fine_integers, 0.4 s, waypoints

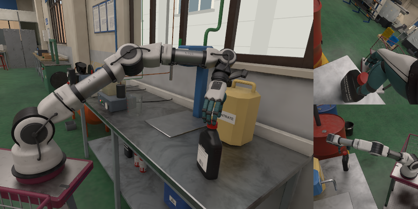R 447 -737 245, -1 -2 -100, -93 37 0, 73, tips 15 3 124, 21 91 125, 4 91 125, -12 91 122. Camera -250 -627 508, 94 16 -31, 18 -98 3
44694,-73659,24451,17540,-25847,219,7275,1463,302,12421,2075,9082,12503,353,9072,12541,-1216,9110,12199

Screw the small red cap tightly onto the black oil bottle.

44350,-72013,29691,17450,-22970,3151,7546,1474,133,12413,2071,9204,12494,357,9186,12537,-1212,9217,12192
